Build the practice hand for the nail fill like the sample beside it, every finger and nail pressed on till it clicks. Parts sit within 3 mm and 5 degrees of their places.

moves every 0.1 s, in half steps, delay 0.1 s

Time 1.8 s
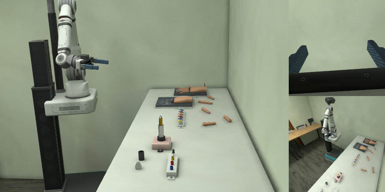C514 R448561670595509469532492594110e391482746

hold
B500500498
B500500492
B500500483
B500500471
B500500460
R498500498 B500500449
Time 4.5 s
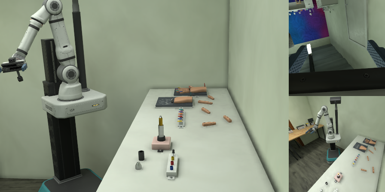C514 R328562650515510402599491515110e369482738

R505494508 B501510434
R496506486 B501512440
R503498503500498500500 B500514449
R504496507 B501512456
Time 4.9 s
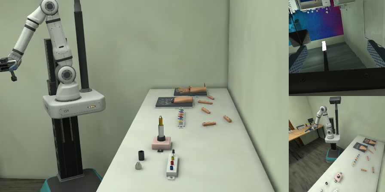C514 R314560660502509400600492501110e366482739

B501513465
R500502498 B501514476
R505498503 B504514486
B511514491
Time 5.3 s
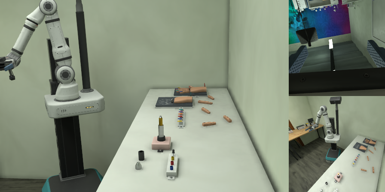C514 R307560665496509401600492495110e365482739

B521514493
B532513489
B542512485
B549511483
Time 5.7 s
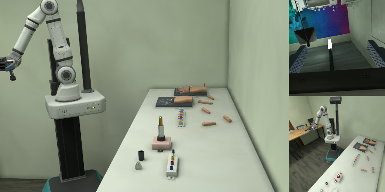C514 R313560655498509400600492497110e370482729

B554510481
R500500498 B556509481
B556508481
R500500500 B552508480
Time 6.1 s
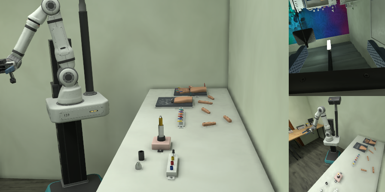C514 R321561635498509400600492497110e377482709

B545507480
B536507480
B526507480
B515507480
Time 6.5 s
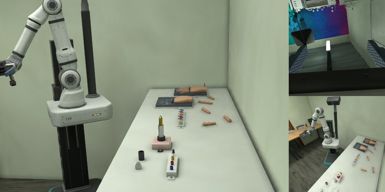C514 R326561620498510400600492497110e382482696

B508507484
B506506497
B509506512
R501500496 B512506527
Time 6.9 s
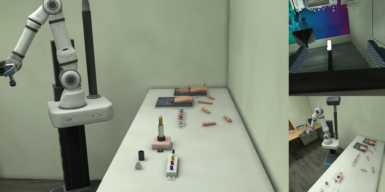C514 R326561619496509401600492496110e383482694

R503500496 B515506542
R502500498 B517506554
B519506564
B521505572
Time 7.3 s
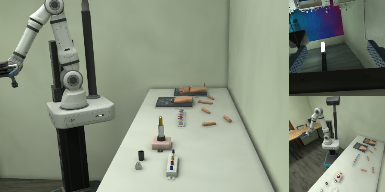C514 R337561610505509401600492504110e387482690

R500500500 B522505580
B524505587
B524503591
R498500499 B525503596
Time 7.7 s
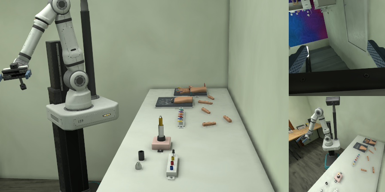C514 R366560592526509404596492525110e398482681

R501500498500498500500 B526503601
B525501602
B524501607
B527504606
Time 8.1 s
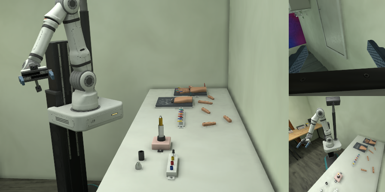C514 R398561580548509413587491548110e412482674

R516498504 B523500598
B521498596
B522502593
B520500586
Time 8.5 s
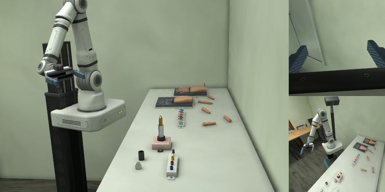C514 R436561577568509427573491568110e425482671

B516498581
B516501575
R508498507 B514501568
B510498559
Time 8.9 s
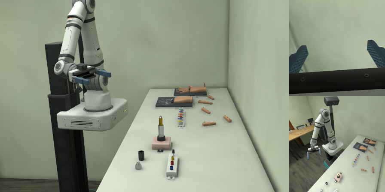C514 R460561580578509439562492578110e432482670

B509500549
B507501538
B504499528
R492500494500502500500
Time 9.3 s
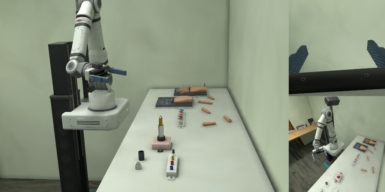C514 R476560584585510448553492584110e438482671

hold
hold
hold
hold
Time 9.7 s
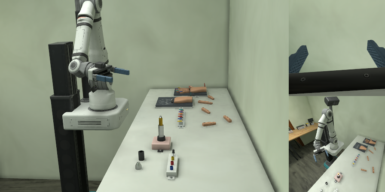C514 R477560584585509449552492585110e438482671

hold
R509504503501498502460 B500500500
R517510507504494505460
R525516513507490508460
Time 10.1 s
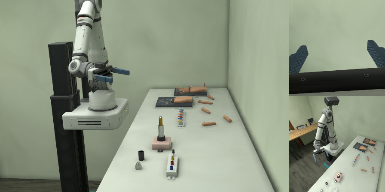C514 R477561585585510449552492585110e438482671

R530518515508488510500
R536520520506484513460
R542524524509482514460
R548530531511482520460
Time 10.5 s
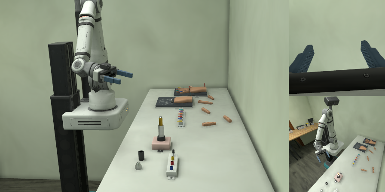C514 R485565589589520459543492590078e439481672

R555536539512482523462
R564540547513484527500
R571544549514486531500
R577546549513488534500
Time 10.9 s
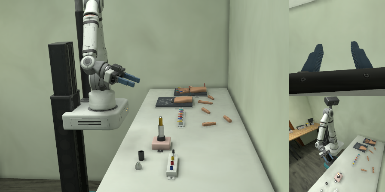C514 R496573597588538472534490593042e441481676

R577548550511490534500
R575548549509492535500
R572544548507490535500
R572542546505488536500
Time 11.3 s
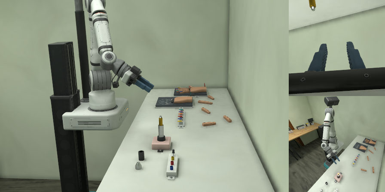C514 R512583607577561481530491595035e443481679

R571542542503486535500
R571544542503482535500
R569544545502480533500
R569544545502480531500
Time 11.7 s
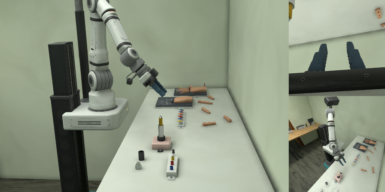C514 R527592616561579491521495598035e450482673

R569544545504480530500
R569542545504478532500
R566542542504478532500
R564540542502480533500
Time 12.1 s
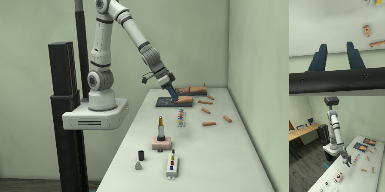C514 R541601625542591500506497600035e464485667

R562540541500482532500
R561540539498482532500
R561540539499484534500
R564540540497484535500
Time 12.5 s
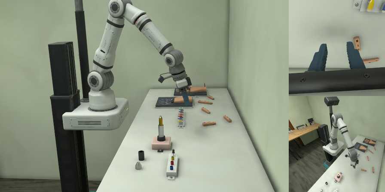C514 R552608633523597504495497600035e477490664

R566540542494484533500
R569542545493484532500
R569542545493486530500
R564542542492488526500
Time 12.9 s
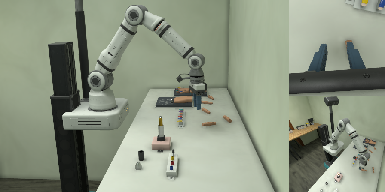C514 R568617642495600501483498599035e502504665

R559538538492490521500
R550534532495492516500
R545530527497492511500
R537524522499494509500
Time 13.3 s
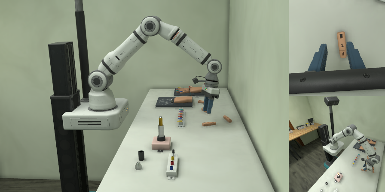C514 R580625650481598495476500597035e516517669

R527518519498496507500
R519514513
R511510509
R506504504
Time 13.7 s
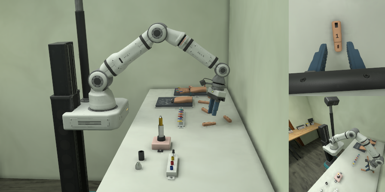C514 R585629653477597494474500597035e521523670

R503500501500500500500
R502500499
hold
hold
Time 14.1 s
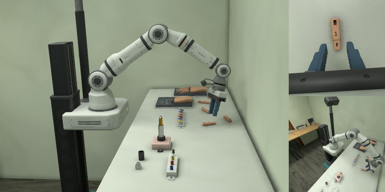C514 R586629654476597494474500597035e521523670

hold
R494508500
R489516497
R484524495
R483528493
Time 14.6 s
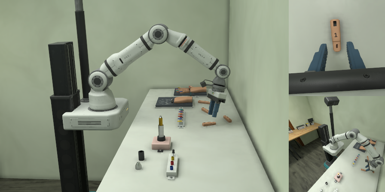C514 R584632653477597494474500597035e521523670

R481530494501500502500
R480528496
R482524495
R486520496
